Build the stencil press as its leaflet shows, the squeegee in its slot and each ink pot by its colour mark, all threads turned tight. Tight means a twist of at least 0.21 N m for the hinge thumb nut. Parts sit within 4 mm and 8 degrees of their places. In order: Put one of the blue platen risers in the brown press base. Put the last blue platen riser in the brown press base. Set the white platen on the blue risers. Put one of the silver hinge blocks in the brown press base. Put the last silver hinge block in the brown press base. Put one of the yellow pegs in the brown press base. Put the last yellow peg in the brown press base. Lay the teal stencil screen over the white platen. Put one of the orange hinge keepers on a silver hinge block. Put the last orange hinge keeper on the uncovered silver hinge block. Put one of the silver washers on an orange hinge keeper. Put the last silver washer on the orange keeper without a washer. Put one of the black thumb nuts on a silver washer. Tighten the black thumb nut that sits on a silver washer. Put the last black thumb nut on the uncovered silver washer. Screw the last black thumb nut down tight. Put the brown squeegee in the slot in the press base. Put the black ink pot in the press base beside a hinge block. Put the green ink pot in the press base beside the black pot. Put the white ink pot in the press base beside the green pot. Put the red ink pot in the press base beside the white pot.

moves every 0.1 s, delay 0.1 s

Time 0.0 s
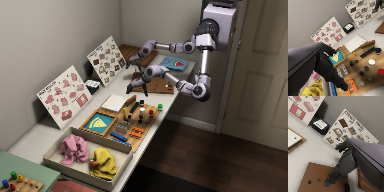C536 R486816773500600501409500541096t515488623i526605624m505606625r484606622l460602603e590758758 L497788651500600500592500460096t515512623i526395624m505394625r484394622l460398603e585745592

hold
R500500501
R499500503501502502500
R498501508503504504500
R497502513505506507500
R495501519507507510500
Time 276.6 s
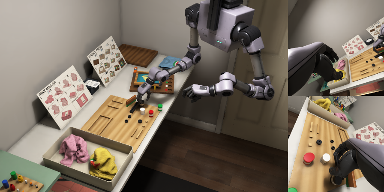C536 R506836690500600501420500439040t515519624i523574625m505574625r489540566l473537559e597772743 L570759598448584512582554480040t515481624i523426626m505426625r489460566l473462559e684761615

R489507445499465499500
R489508448500466499500
R490514454500468500500
R492521462499472500500
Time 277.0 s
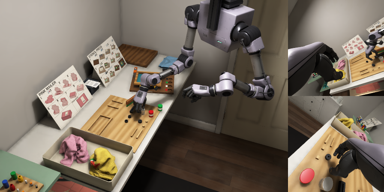C536 R501840668500600501459501409040t515519624i523574625m505574625r489540566l473537559e581772729 L570759598448584512582554480040t515481624i523426626m505426625r489460566l473462559e684761615

R496524479499479499500
R498522491499486499500
R499515499500493500500
hold
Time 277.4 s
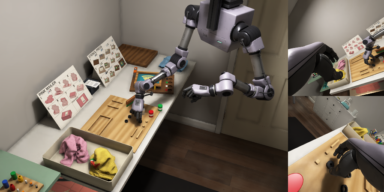C536 R500849660500600500485500401040t515519624i523575625m505574625r489540566l473537559e566767719 L569759598448584512582554480040t515481624i523426626m505426625r489460566l473462559e684761615

hold
R500500500
R500501500
R501505500
R500509501499500500500
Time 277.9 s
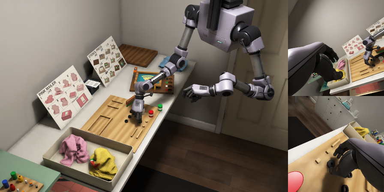C536 R500849660500600500485500401040t515519624i523575625m505574625r489540566l473537559e565767719 L570759598448584512582554480040t515481624i523426626m505426625r489460566l473462559e684761615

R500511501
R500511501
R501509500
R500507500
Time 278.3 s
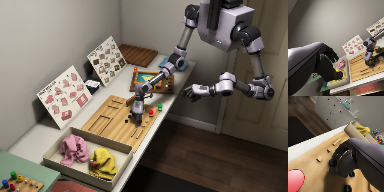C536 R500854660500600499485499401040t515519624i523575625m505574625r489540566l473537559e563766718 L569759598448584512582554480040t515481624i523426626m505426625r489460566l473462559e684761615

hold
hold
hold
Rt500503500i500497500m500496500
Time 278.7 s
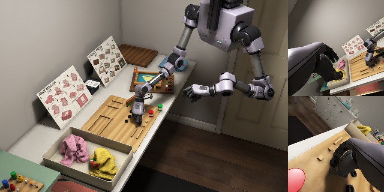C536 R500855660500600499485499401040t515519624i523575625m505574625r489540566l473537559e561765717 L570759598448584512582554480040t515481624i523426626m505426625r489460566l473462559e684761615

Rt500507500i499494500m500493500
Rt500510500i499491500m500490500
Rt500511500i499490500m500495500
Rt500503500i500496500m500495500
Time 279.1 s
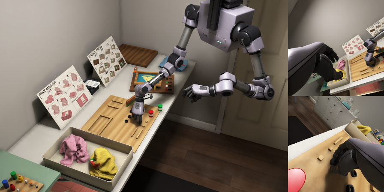C536 R500855660500600499485499401025t515527624i522567625m505566626r489540566l473537559e561765717 L570759598448584512582554480040t515481624i523426626m505426625r489460566l473462559e684761615

Ri500500499m500498499
Rt501506498i500498499m500496498r500500499l500500499
Rt502513496i500495498m500494497r500500497l500500497
Rt502514496i500494499
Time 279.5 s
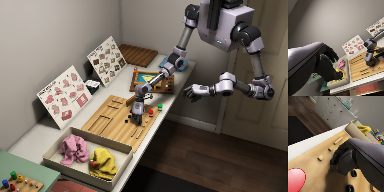C536 R500855660500600499485499401023t515528624i522566625m505565625r489540565l473537559e562765717 L570759598448584512582554480040t515481624i523426626m505426625r489460566l473462559e684761615

Ri499493499m500493498r500500497l500500497
Rt501512497r500500497l500500498
Rl500500498
Rr500500497l500500498
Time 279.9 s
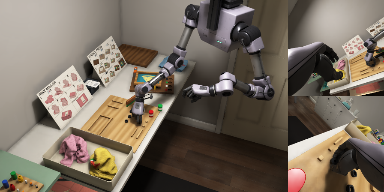C536 R500855660500600499485499401022t515529624i522566625m505564625r489540561l473537555e561765717 L570759598448584512582554480040t515481624i523426626m505426625r489460566l473462559e684761615

hold
Rr500501497l500501498
hold
hold
R500491501r500501499l500501499
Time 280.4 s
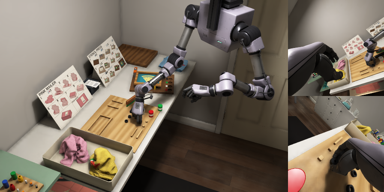C536 R500855660500600499485499401022t515528624i522566625m505564625r488541557l473538553e561765717 L570759598448584512582554480040t515481624i523426626m505426625r489460566l473462559e684761615

R500481501
R501469500
R500460499r500501499l500501499
R500454500
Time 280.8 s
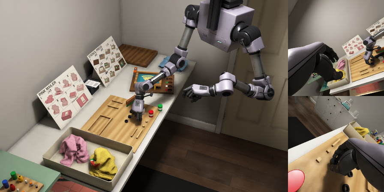C536 R500848661500600499485499401022t515528624i522566625m505564625r488542557l473539552e566767720 L570759598448584512582554480040t515481624i523426626m505426625r489460566l473462559e684761615

R499454501
R500461500
R500472500
R500484500
